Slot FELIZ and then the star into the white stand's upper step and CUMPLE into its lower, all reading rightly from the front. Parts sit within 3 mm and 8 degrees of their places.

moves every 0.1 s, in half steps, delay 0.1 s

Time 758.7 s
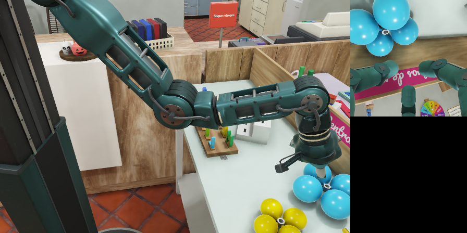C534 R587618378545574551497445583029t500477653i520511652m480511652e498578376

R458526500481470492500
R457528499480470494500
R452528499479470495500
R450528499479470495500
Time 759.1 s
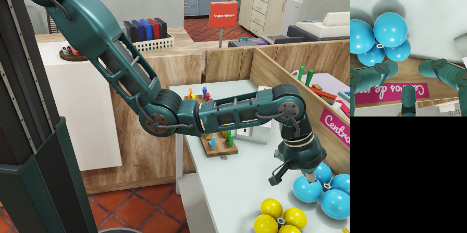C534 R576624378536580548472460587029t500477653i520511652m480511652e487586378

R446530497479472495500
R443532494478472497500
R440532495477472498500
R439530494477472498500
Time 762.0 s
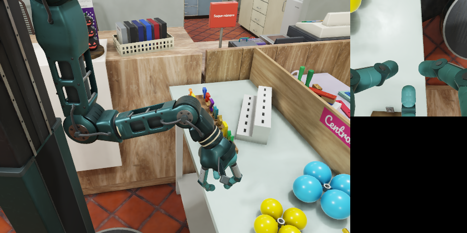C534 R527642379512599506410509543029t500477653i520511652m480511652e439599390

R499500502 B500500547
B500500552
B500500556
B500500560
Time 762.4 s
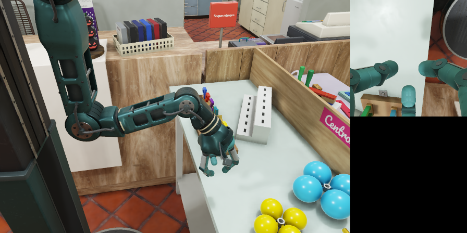C534 R527642396511599508404509528029t500477653i520511652m480511652e439599393

R502500501 B500500564
B500500567
B500500570
R500500500500498500500 B500500574
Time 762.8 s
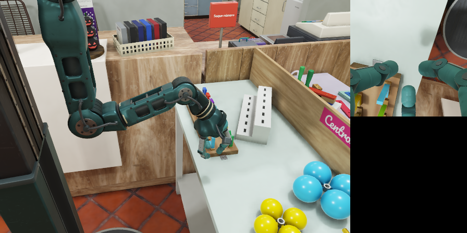C534 R525642414510599509401509512029t500477653i520511652m480511652e439599395

B500500577
B500500579
B500500581
B500500583
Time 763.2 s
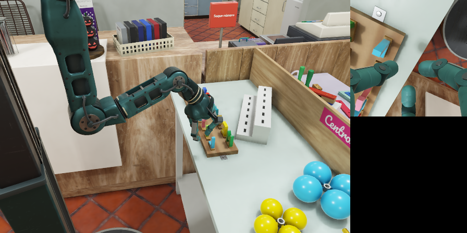C534 R517642437507599511401509488029t500477653i520511652m480511652e437599399

B500500584
R497500501 B500500586
B500500587
B500500587
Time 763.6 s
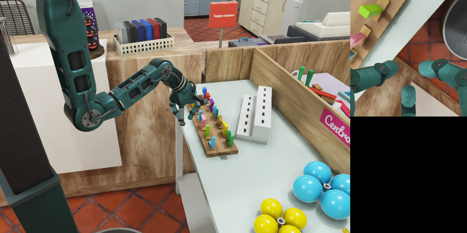C534 R502642459504599513407509464029t500477653i520511652m480511652e435599402

B500500587
B500500588
B501500591
B502500592
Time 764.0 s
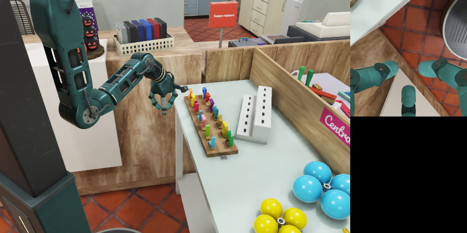C534 R479642478500599513421509439029t500477653i520511652m480511652e430599405

R502500501 B501500589
B500500586
B500500584
B500500582
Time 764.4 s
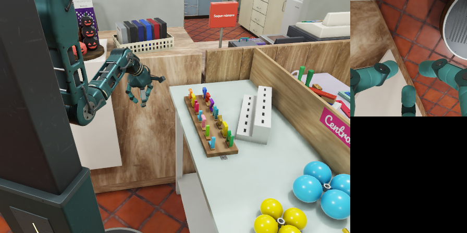C534 R454643491497599513440508420029t500477653i520511652m480511652e426599407

B499500580
B499500577
B499499574
B500499570
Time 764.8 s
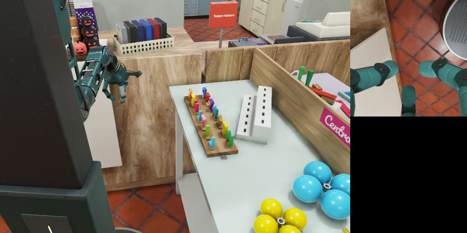C534 R430642495494599512460509409029t500477653i520511652m480511652e422599408

B500500567
B500500564
B500500560
B500500556
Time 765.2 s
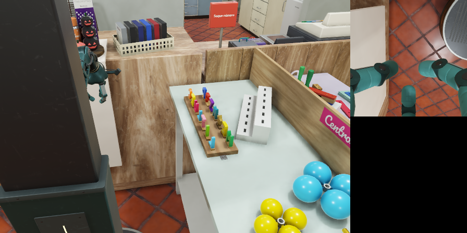C534 R409642495492599511479509403029t500477653i520511652m480511652e418599407

B500500551
R502500501 B500500547
B500500543
B500500539
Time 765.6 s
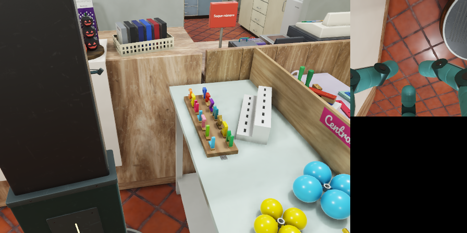C534 R393642491490599509494509401029t500477653i520511652m480511652e416599406

B500499534
B500499528
B500499523
R503500499 B500499518
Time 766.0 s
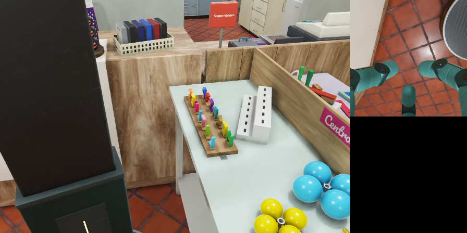C534 R385642488489599508503509400029t500477653i520511652m480511652e415599406

R503500499500502500500 B500499513
B501499508
hold
B502499497
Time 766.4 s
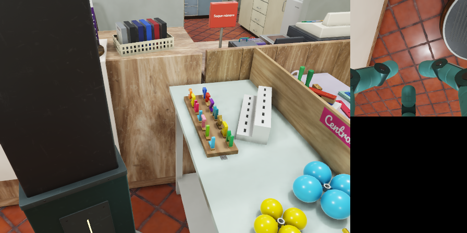C534 R381642487489599508506509401029t500477653i520511652m480511652e414599405

B504499489
B508499480
B511499474
B514499468
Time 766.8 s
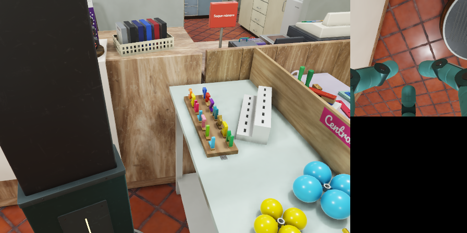C534 R383642489489599508503509400029t500477653i520511652m480511652e414599407

R499500504 B516499462
R501500503 B519499456
R502500501 B522499450
B524498444
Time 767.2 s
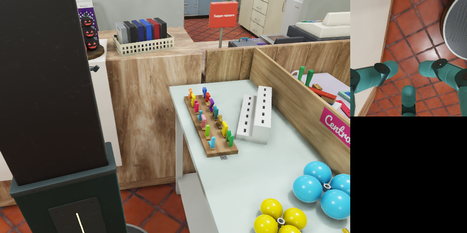C534 R392642500490599510491509401029t500477653i520511652m480511652e413599415

B526498439
B527498435
R502500501 B529498431
B531498427
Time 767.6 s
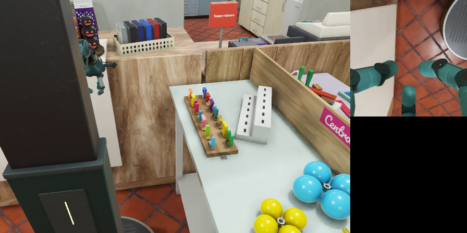C534 R410642514492599511473509404029t500477653i520511652m480511652e414599426

B532497423
B533497420
B533497420
B534497420
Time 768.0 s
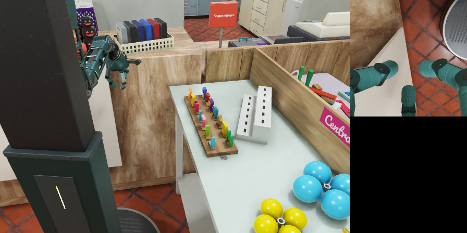C534 R435642527495599513451509413029t500477653i520511652m480511652e418599440

B534497419
R501500498 B534497419
B533497421
B532497423
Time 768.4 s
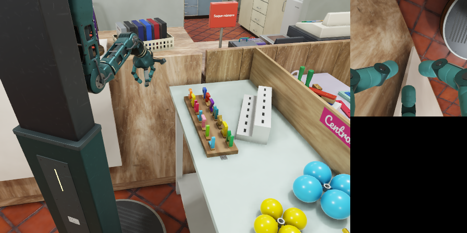C534 R467642534499599513428509431029t500477653i520511652m480511652e428599457

B531497426
B530497429
B528497433
B527498438
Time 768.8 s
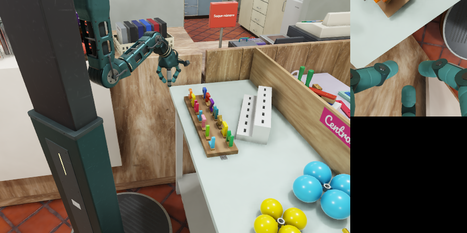C534 R495642532502599513414509450029t500477653i520511652m480511652e438599466

B525498444
B523498448
B520498453
B517499460
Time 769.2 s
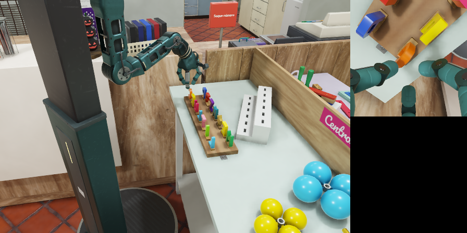C534 R516642526504599513406508466029t500477653i520511652m480511652e448599472

B515499467
B512499471
R499500502 B509499478
B506499484
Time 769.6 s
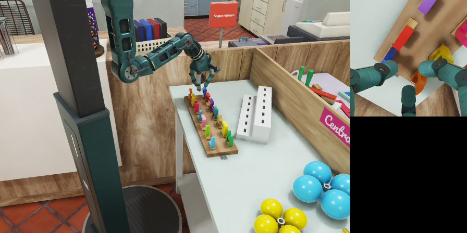C534 R526642522506599512404509475029t500477653i520511652m480511652e452599474

R497498501 B504499491
hold
hold
hold
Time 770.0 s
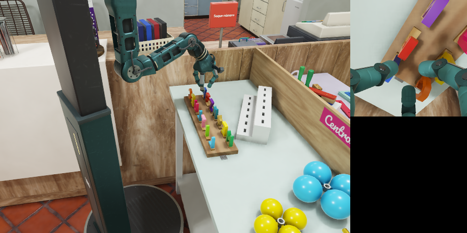C534 R529642521506599512403509477029t500477653i520511652m480511652e454599475

R500500500
hold
hold
hold
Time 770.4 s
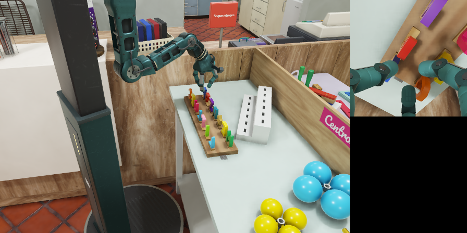C534 R529642521506599512403509478029t500477653i520511652m480511652e454599475

hold
hold
R508504491500504500500 B500500500
R517510485500506500500
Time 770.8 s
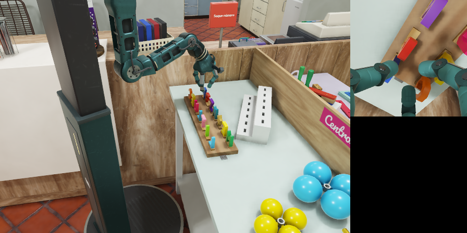C534 R529642521506599512403509478029t500477653i520511652m480511652e454599475

R519516486500506500500
R513518492500504500500
R505524496
R501528498
